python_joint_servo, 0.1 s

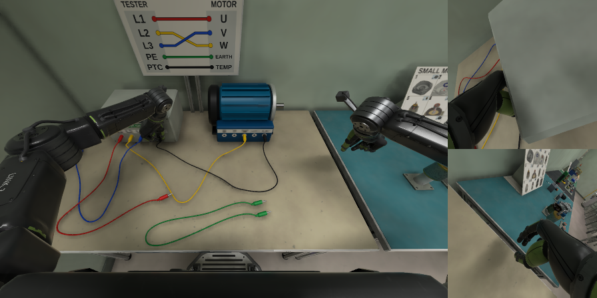R joints 75 72 -80 111 48 -97 111, 454 -438 143, 7 2 -100, 30 -95 0, 21, tips 15 29 124, 24 65 125, 7 65 125, -10 40 66, -22 39 60. L joints 75 33 -86 71 57 -97 134, 576 281 60, 10 -17 -98, 5 -98 18, 6, tips 11 -35 124, 24 -56 124, 5 -57 125, -10 -43 56, -22 -41 51. Torso joints 473. Base. Head 0 52. Camera 96 0 585, 62 0 -78, 0 -100 0
right.servo_j([1.307, 1.255, -1.402, 1.935, 0.841, -1.697, 1.944])
right.gripper.move(0.021)
right.move_thumb(0.015, 0.029, 0.124)
right.move_index(0.024, 0.065, 0.125)
right.move_middle(0.007, 0.065, 0.125)
right.move_ring(-0.010, 0.040, 0.066)
right.move_little(-0.022, 0.039, 0.060)
left.servo_j([1.313, 0.577, -1.500, 1.245, 0.987, -1.693, 2.334])
left.gripper.move(0.006)
left.move_thumb(0.011, -0.035, 0.124)
left.move_index(0.024, -0.056, 0.124)
left.move_middle(0.005, -0.057, 0.125)
left.move_ring(-0.010, -0.043, 0.056)
left.move_little(-0.022, -0.041, 0.051)
torso.move(0.473)
base.move(0.000, 0.000, 0.000)
head.move(0.001, 0.901)

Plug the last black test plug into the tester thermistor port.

right.servo_j([1.306, 1.250, -1.402, 1.928, 0.841, -1.696, 1.942])
right.move_index(0.024, 0.065, 0.126)
right.move_middle(0.006, 0.065, 0.126)
right.move_ring(-0.010, 0.041, 0.065)
right.move_little(-0.021, 0.039, 0.060)
left.servo_j([1.316, 0.559, -1.498, 1.211, 0.978, -1.675, 2.324])
left.gripper.move(0.000)
left.move_thumb(0.019, -0.065, 0.111)
left.move_index(0.021, -0.042, 0.119)
left.move_middle(0.005, -0.042, 0.117)
left.move_ring(-0.011, -0.042, 0.056)
left.move_little(-0.021, -0.041, 0.051)
